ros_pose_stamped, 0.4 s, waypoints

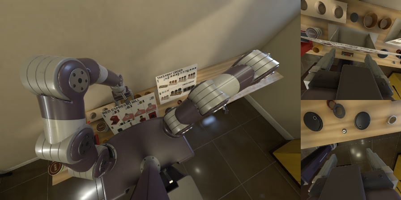R 96 -546 227, 0 0 -100, 0 -100 0, 94. L 351 3 320, 0 0 -100, 0 -100 0, 94. Base. Camera 0 -33 933, 42 -18 -89, -40 -91 0
right_pose: {position: {x: 0.0962, y: -0.5460, z: 0.2272}, orientation: {x: -1.000, y: 0.000, z: 0.001, w: 0.002}}
right_gripper: {position: 0.0940}
left_pose: {position: {x: 0.3508, y: 0.0033, z: 0.3201}, orientation: {x: -1.000, y: 0.000, z: 0.001, w: 0.002}}
left_gripper: {position: 0.0940}
base: {forward: 0.0000, left: 0.0000, turn_left: 0.000}

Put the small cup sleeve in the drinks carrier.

right_pose: {position: {x: 0.0956, y: -0.5444, z: 0.2283}, orientation: {x: -1.000, y: 0.000, z: 0.000, w: 0.001}}
left_pose: {position: {x: 0.3501, y: 0.0051, z: 0.3204}, orientation: {x: -1.000, y: 0.000, z: 0.000, w: 0.000}}
base: {forward: 0.0021, left: -0.0096, turn_left: -0.007}
